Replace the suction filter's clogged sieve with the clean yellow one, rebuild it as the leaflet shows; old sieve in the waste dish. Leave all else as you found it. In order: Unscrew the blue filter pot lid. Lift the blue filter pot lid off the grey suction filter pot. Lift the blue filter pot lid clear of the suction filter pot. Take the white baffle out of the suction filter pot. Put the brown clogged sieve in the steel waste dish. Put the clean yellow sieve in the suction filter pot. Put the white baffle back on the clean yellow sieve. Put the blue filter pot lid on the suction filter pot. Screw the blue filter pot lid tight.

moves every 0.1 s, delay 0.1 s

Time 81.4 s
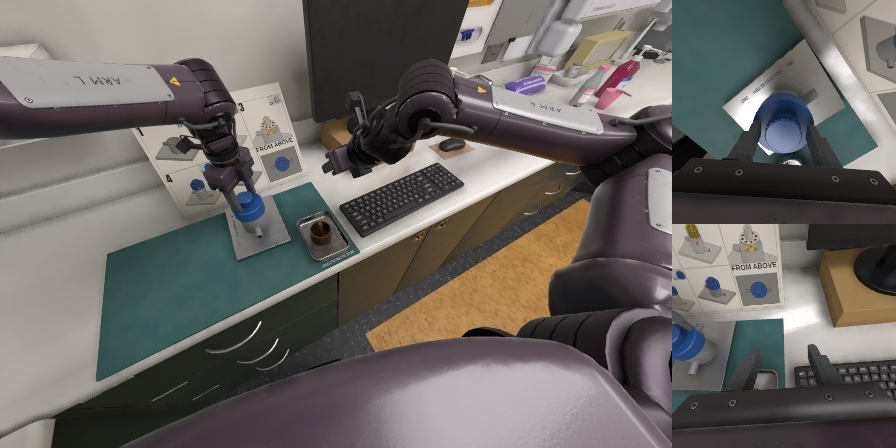C553 R501588363465571561586500550059e598541307 L442607351500600500529500596058e421513279

hold
hold
L499500499501487500500
L499500499501473500500
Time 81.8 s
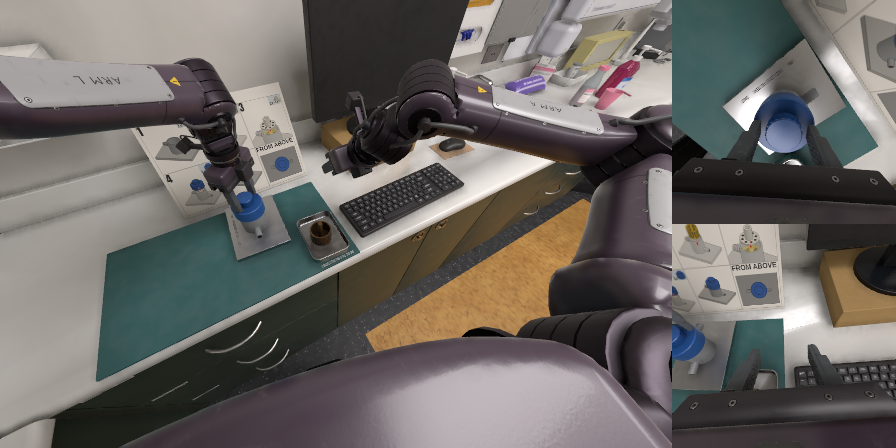C553 R501587363465571561586500550059e598541307 L442606351500600500516500599058e420514279

L499500498500460500500
L499500498500451500500
L500499498500446500500
L500499498500445499500
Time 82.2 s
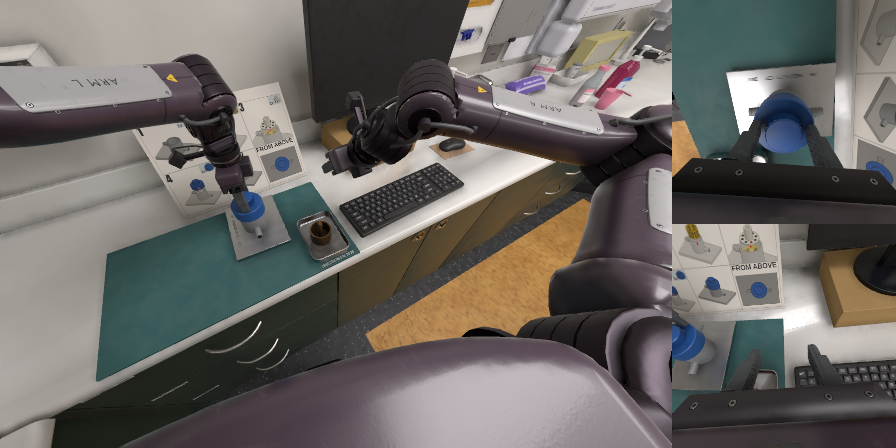C553 R501587363465571561586500550059e599541307 L442606351500600500444500583058e417518280

L499500498500446500500e498511504
L499500499500446500500e501507503
L500499499500446500500e503503502
L500499498500445500500e503501502
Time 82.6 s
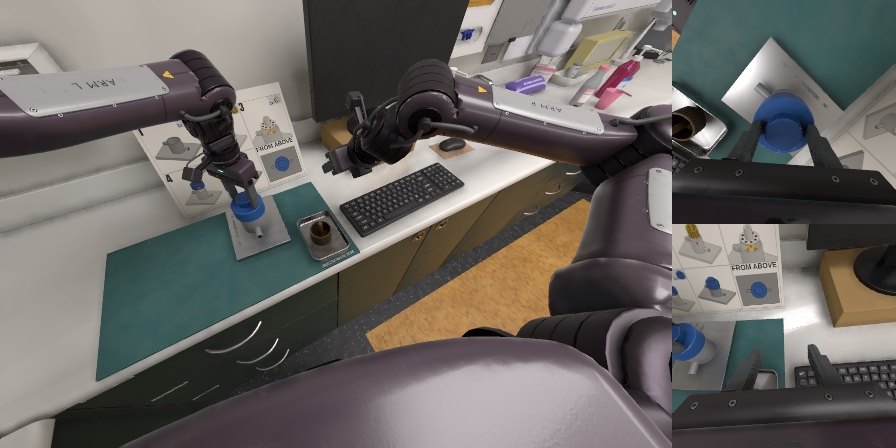C553 R501587363465571561586500550059e599541307 L441606351500600500401500515058e416521281

L500499498500446500500e503502502
L500500498500446500500e503502502
L499500499500445500500e504501502
L499499499500445500500e502503502
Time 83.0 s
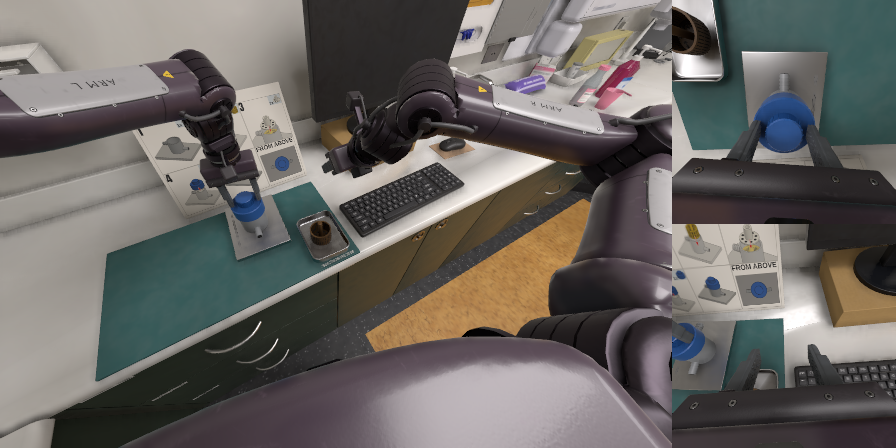C553 R501587363465571561586500550059e599541307 L442606351500600500416500446058e416521281

L500499498500446500500e502503502
L500499498500446500500e503500501
L499499498500445500500e503502502
L499499498500447500500e503502502
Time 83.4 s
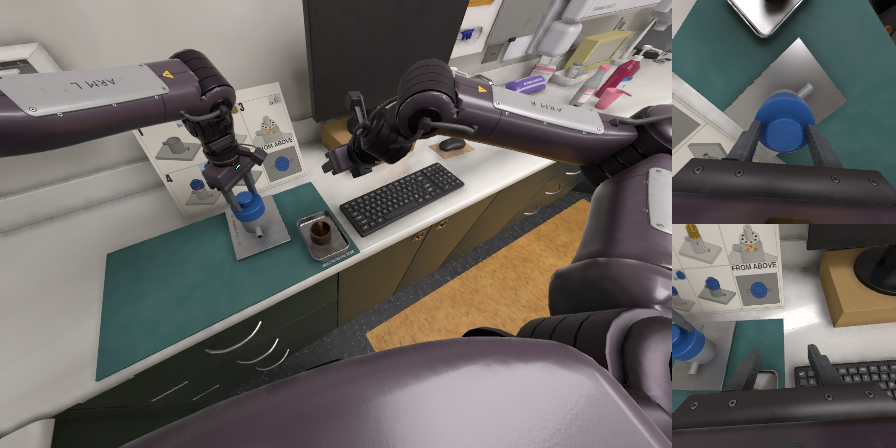C553 R501587363465571561586500550059e598541307 L441606351500600500493500400058e416521281

L499500498500456500500
L500500498500467500500e503502503
L499500498500482500500
hold
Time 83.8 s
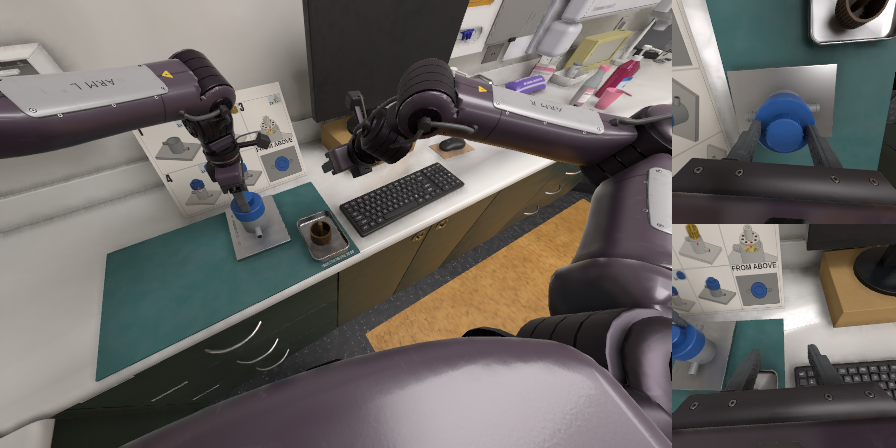C553 R501587363465571561586500550059e598541307 L441606351500600500533500406058e416521281

hold
L500500498500500500460
L500499499500500500460
L500499499500500500460
L499499498500500500460
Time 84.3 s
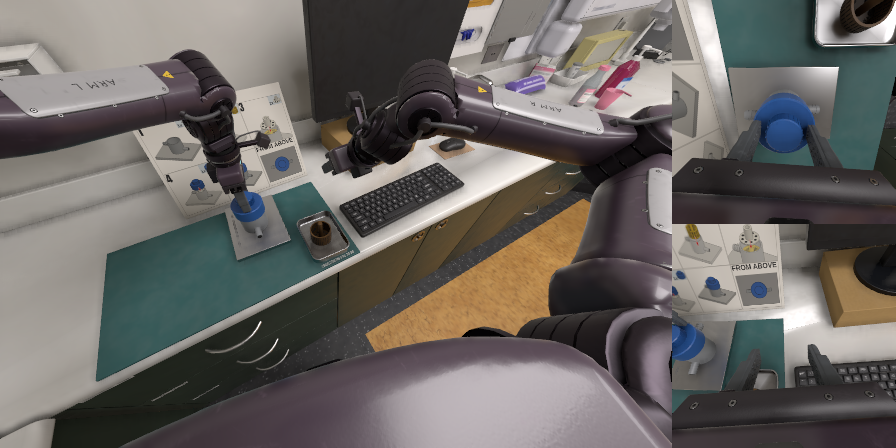C553 R501587363465571561586500550059e599541307 L442606351500600500533500406046e416521281

L499500499501500500460
L499500499501500500490
L499500499500502500490
L499500499500512500490
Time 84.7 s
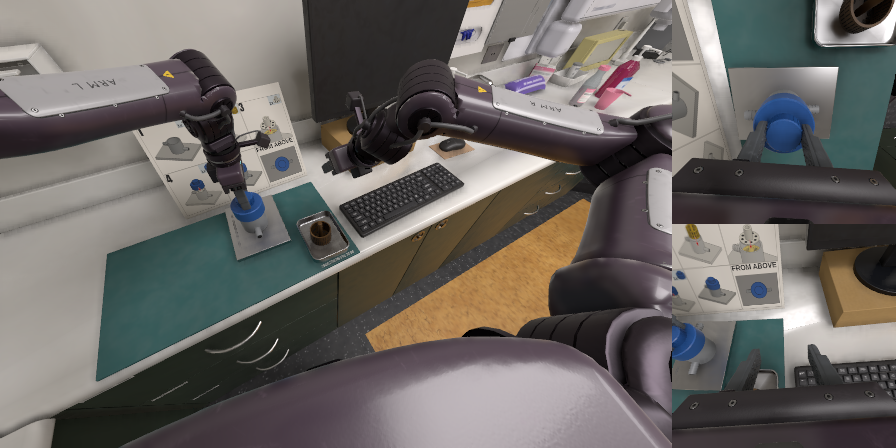C553 R501587363465571561586500550059e598541307 L442606351500600500530500405043e416521282

L499500499501523500500
R499499499 L499500499501536500500
L499500499500546500500e509491499
L499500499500549500500
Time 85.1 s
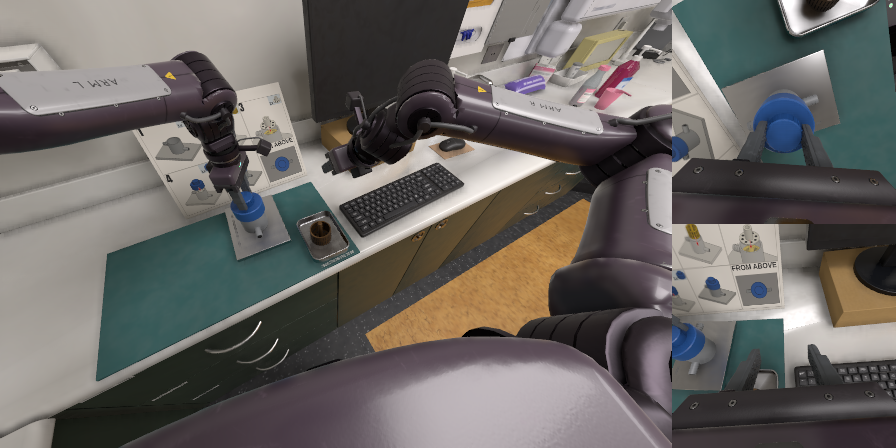C553 R501587363465571561586500550059e598541307 L442606351500600500473500404043e418518281

L499500499501549500500e506495500
L499500499501550500500e502500501
L499500499500550500500e502502502
L499500499500550500500e501503502
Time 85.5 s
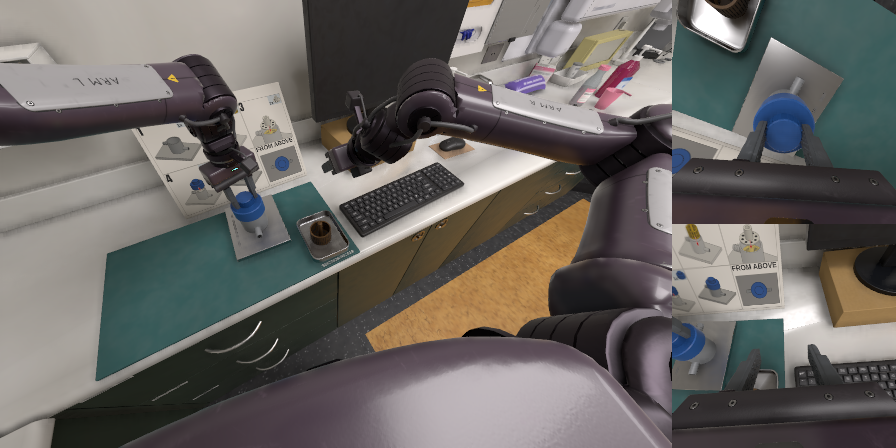C553 R501587363465571561586500550059e598541307 L442607351500600500414500449043e419516280

L499500499500550500500e501504502
L499500499500549500500
L499500499500548500500e503501502
L499500499500540500500
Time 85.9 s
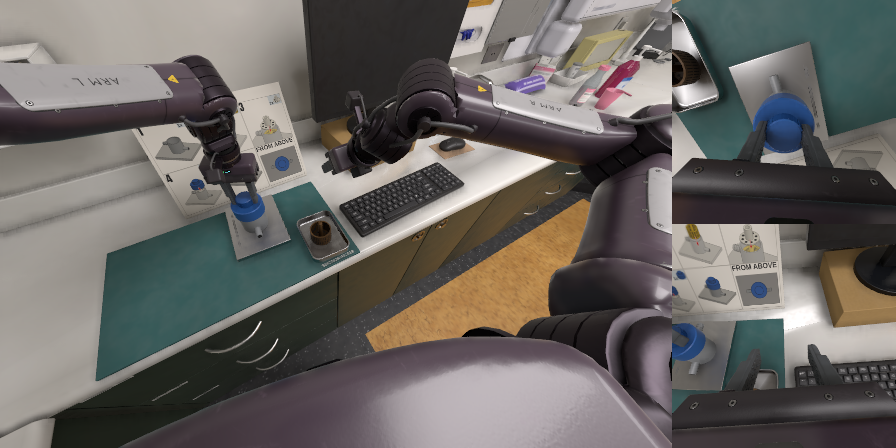C553 R501587363465571561586500550059e598541307 L441607351500600500402500519043e419516280

L500500499500532500500e502504503
L500500499500530500500
L500500499500532500500e502504503
L500500499500533500500
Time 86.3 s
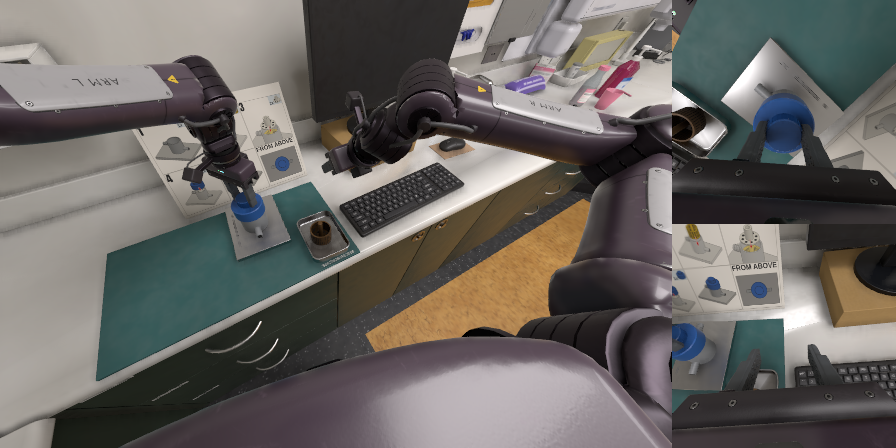C553 R501587363465571561586500550059e598541307 L441607351500600500417500556043e419516280

L500500499500533500500e503502502
L500500499500534500500
L499500499500533500490e503502502
L499499498500521500490
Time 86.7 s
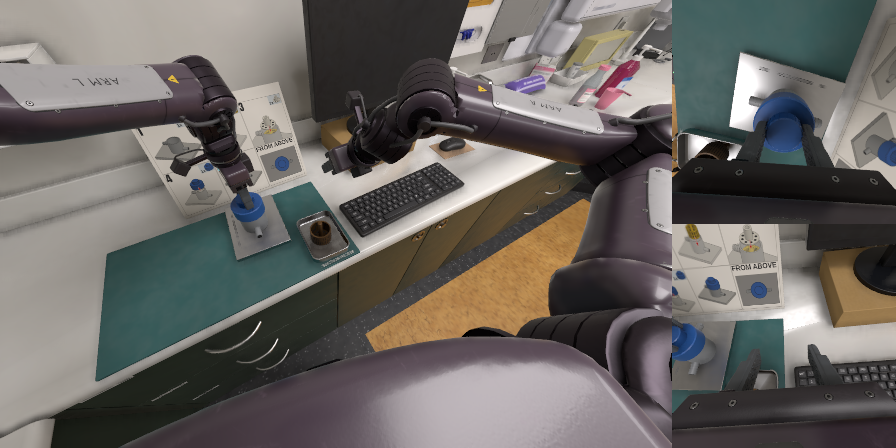C553 R501587363465571561586500550059e598541307 L442606351500600500454500589043e419516280

L499499498500508500490
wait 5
L499499498500502500528
hold
hold
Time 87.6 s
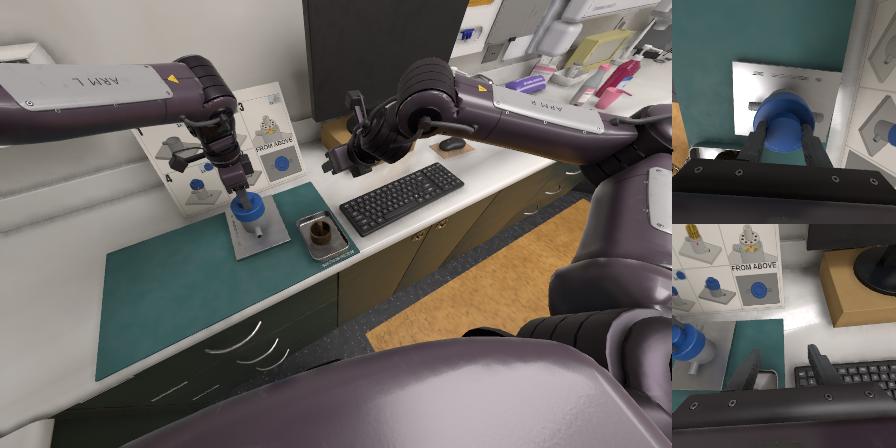C553 R501587363465571561586500550059e598541307 L442606351500600500456500590043e419516280

hold
hold
L499500498
hold
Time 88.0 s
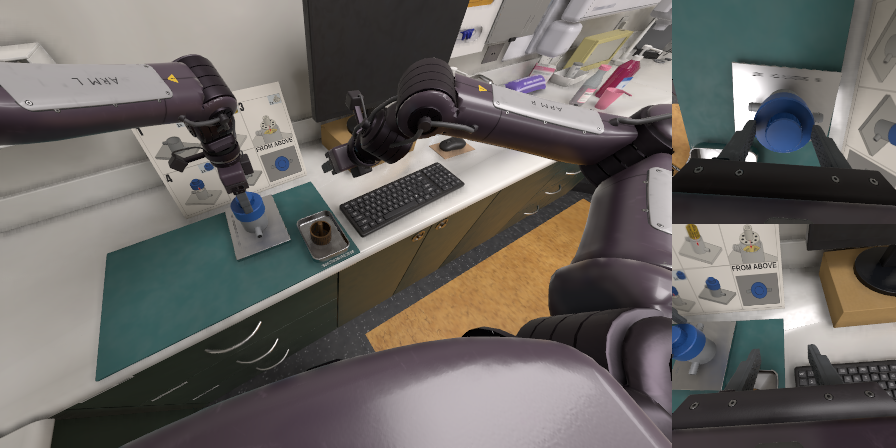C553 R501587363465571561586500550059e598541307 L441606351500600500458500591071e419516280

hold
L500496499500500500520
L500490499
L499485498504495500500
L499481497510485499500
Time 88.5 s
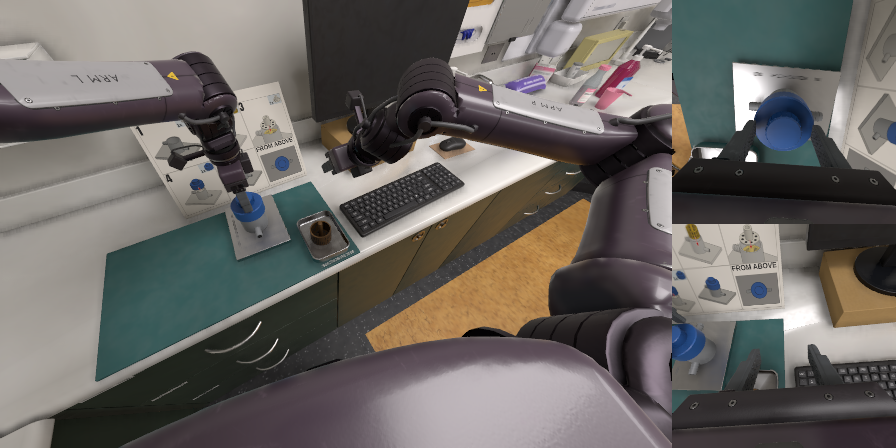C553 R501587363465571561586500550059e598541306 L442603351500600502455498589071e418514278

L499479495515476497500
L499476494519470496500
L499478488521467493500
L501485480523467490500
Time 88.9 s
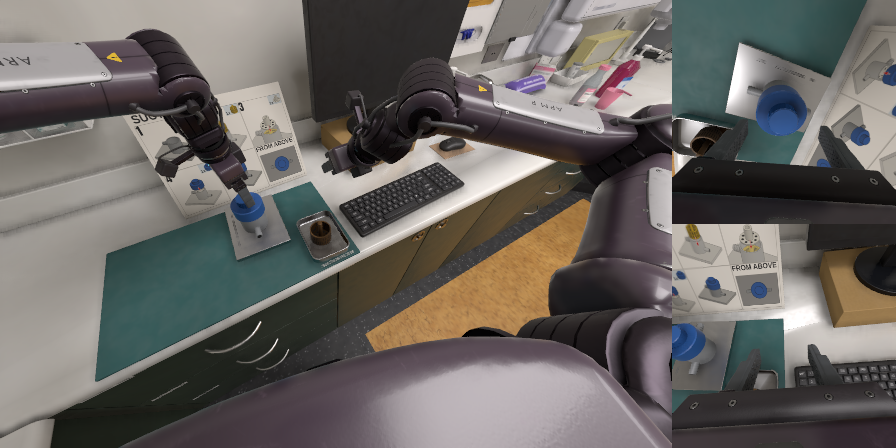C553 R501587363465571561586500550059e599541307 L441594348500596529422482559091e401512267

L501491476523467487500
L501492478522469484500
L501493482520473483500
L501495486517478485500e482510481
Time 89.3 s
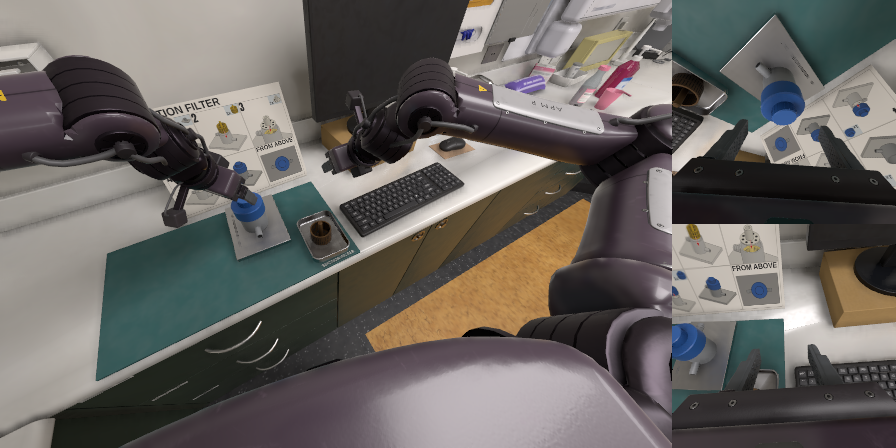C553 R501587363465571561586500550059e599541307 L442590340499583556402488517091e386518253

L500496490512485489500e490506488
L501498495506493495500
hold
hold
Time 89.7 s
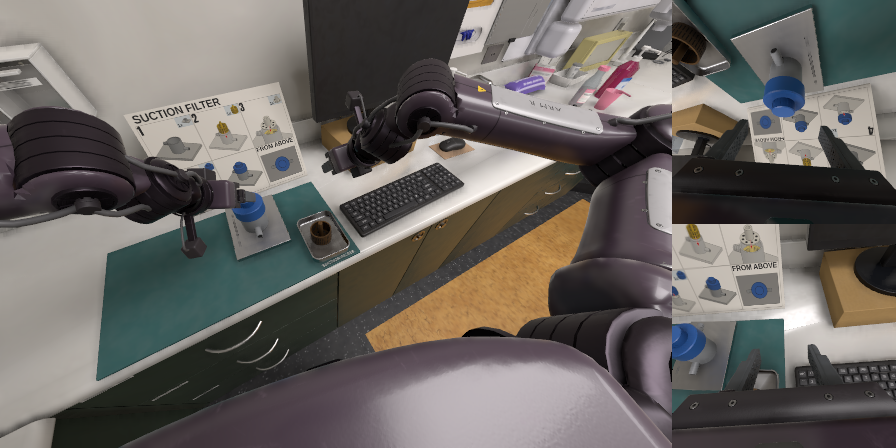C553 R501587364465571561586499550059e599541307 L442589337498574567400500498091e383519250

hold
hold
hold
hold
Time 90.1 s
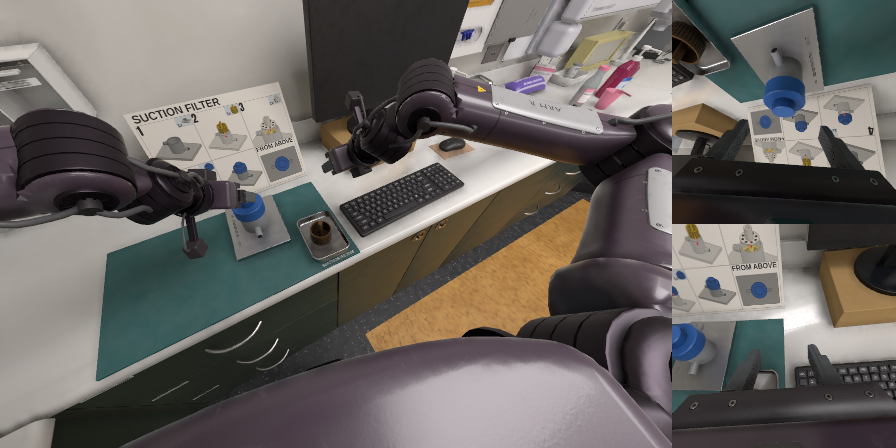C553 R501587364465571561586500550059e598541307 L442589337498574567400500498091e383519250

L500499499
hold
hold
hold
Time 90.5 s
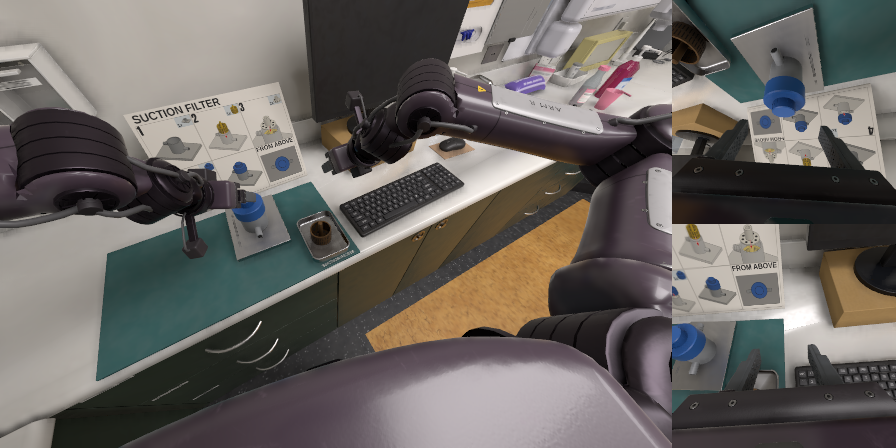C553 R501587364465571561586499550059e598541307 L442589337498574567400500498091e383519250

hold
hold
hold
hold
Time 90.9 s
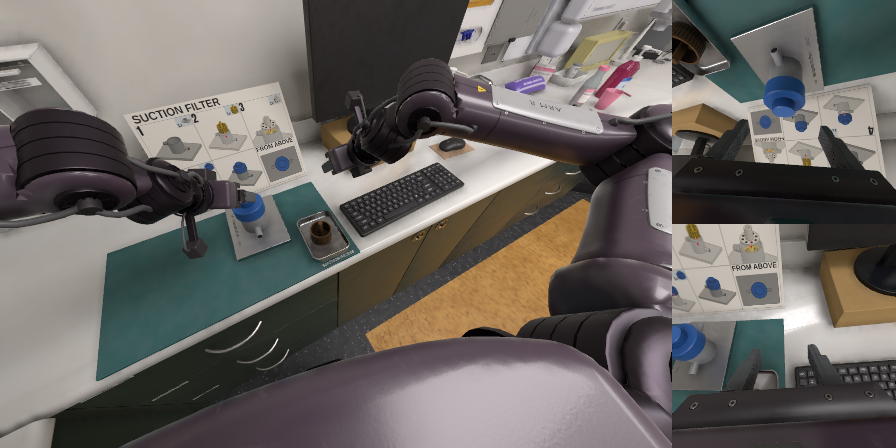C553 R501587364465571561586500550059e598541307 L442589337498574567400500498091e383519250

done
